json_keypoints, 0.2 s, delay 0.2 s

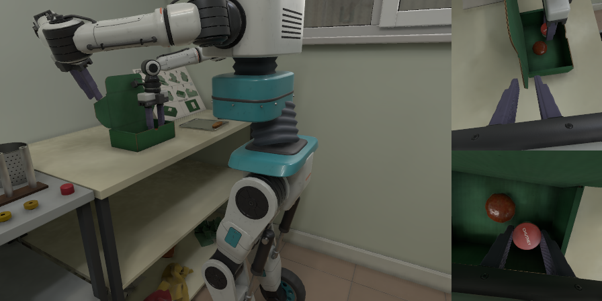R 505 -49 813, -1 0 -100, 0 -100 0, 49. L 592 156 987, 3 -47 -88, -100 0 -3, 30. Base. Camera -336 837 1143, 47 -82 -33, -87 -50 -1
{"right": {"points": [505.7, -49.0, 933.0, 505.0, -14.3, 813.0, 504.7, -83.5, 813.0]}, "left": {"points": [587.9, 211.8, 1093.3, 566.9, 155.6, 986.5, 616.4, 155.6, 988.2]}, "base": [0.0, 0.0, 0.000]}

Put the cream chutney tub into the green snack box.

{"right": {"points": [505.1, -49.2, 924.0, 505.0, -14.9, 804.1, 504.7, -83.0, 803.9]}, "left": {"points": [588.0, 211.8, 1093.2, 566.9, 155.6, 986.4, 616.4, 155.6, 988.1]}}
